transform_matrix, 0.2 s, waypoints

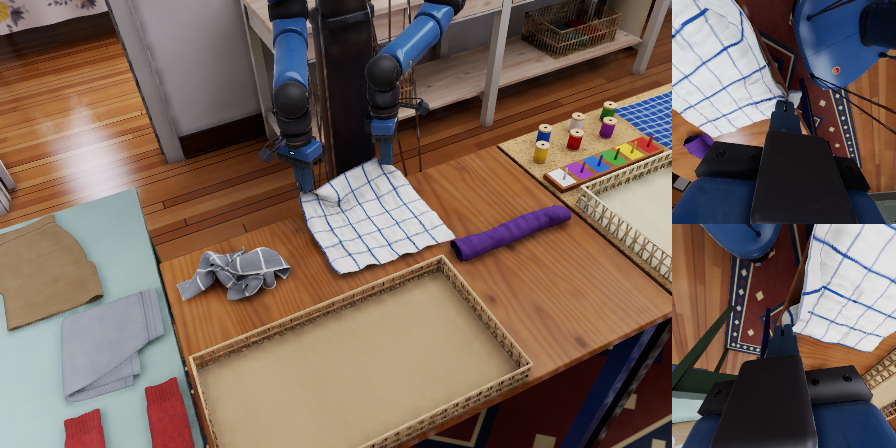R 279 -290 75, 7 0 -100, 85 52 6, 2. L 278 -75 75, 7 0 -100, -80 60 -6, 2. Base. Camera 1200 -554 872, -67 24 -70, 40 91 -7
right matrix: -0.519 0.852 0.072 0.279 0.854 0.520 -0.001 -0.290 -0.038 0.061 -0.997 0.075; gripper: 0.002
left matrix: -0.596 -0.800 0.071 0.278 -0.802 0.598 -0.001 -0.075 -0.042 -0.057 -0.997 0.075; gripper: 0.002
base: 0.000 0.000 0.000

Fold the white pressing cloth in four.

right matrix: -0.519 0.853 0.055 0.267 0.854 0.520 -0.004 -0.289 -0.033 0.045 -0.998 0.070; gripper: 0.000
left matrix: -0.596 -0.801 0.053 0.266 -0.803 0.596 0.001 -0.075 -0.032 -0.042 -0.999 0.071; gripper: 0.000
